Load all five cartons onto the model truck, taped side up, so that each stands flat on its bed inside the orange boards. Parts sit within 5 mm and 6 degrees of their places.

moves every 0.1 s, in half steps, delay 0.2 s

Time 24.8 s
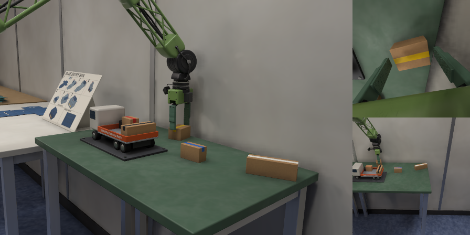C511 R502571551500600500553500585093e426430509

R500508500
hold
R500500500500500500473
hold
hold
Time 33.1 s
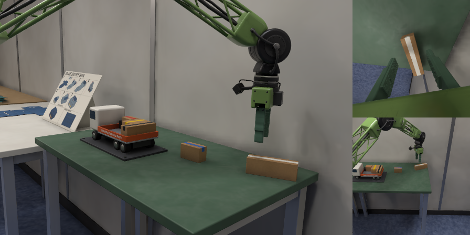C511 R557559458500600500544500590061e452444453

R511512494
R505506497
hold
hold
hold
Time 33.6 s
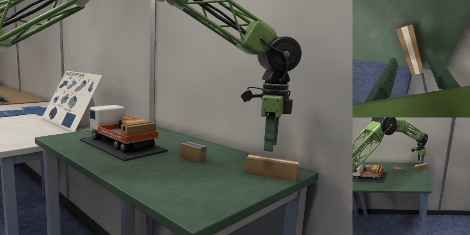C511 R561563456500600500542500591061e456451451

R500512502500498500500
R502526502
R502538502
R500540500
R500538500
R500534500
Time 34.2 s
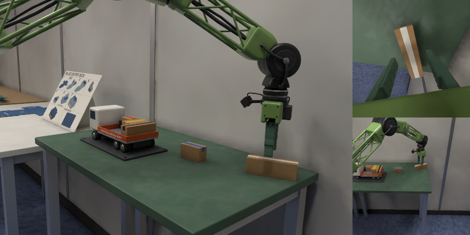C511 R561568456499600500541500591061e458453451

R500526500
R500518500
R500510500
hold
hold
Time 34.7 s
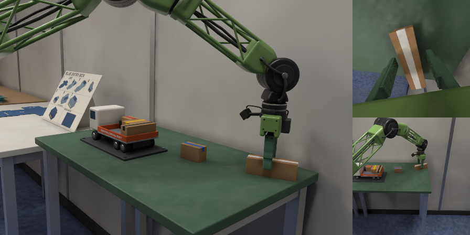C511 R561576456500600500541500591061e460457451

R500500500500500500467
hold
hold
hold
hold
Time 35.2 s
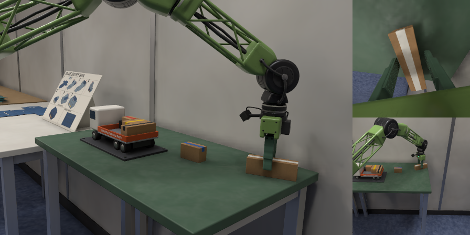C511 R561577456500600500541500591048e460458451

hold
hold
hold
R493486503
R483472508500502500500
R463458515500506500500
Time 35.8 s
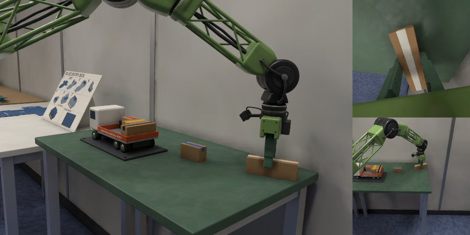C511 R561576456500600500541500591036e460458451

R446456524500506500500
R428454534500508500500
R415454540500510500500
R409458543500510500500
R405460542500510502500
